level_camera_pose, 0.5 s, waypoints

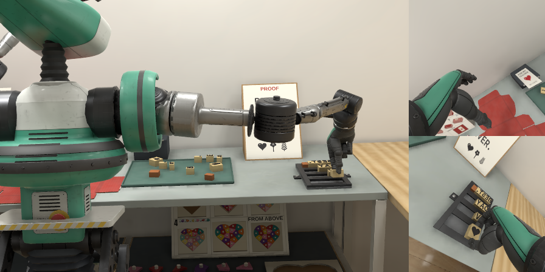R 371 500 1530, 3 98 -19, 0 19 98, 19, tips 15 23 124, 15 69 125, 7 45 63, -10 43 56, -22 42 50. L -406 150 1785, 0 100 0, -1 0 -100, 96, tips 15 12 123, 21 -106 124, 4 -106 125, -13 -107 122, -28 -104 102. Base. Camera 551, -1 25 97, 100 4 0
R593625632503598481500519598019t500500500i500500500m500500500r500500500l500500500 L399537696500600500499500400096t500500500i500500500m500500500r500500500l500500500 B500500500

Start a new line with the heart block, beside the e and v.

R593629634503598482501518598004t501511498i502490497r500499500l501500500 L399538696
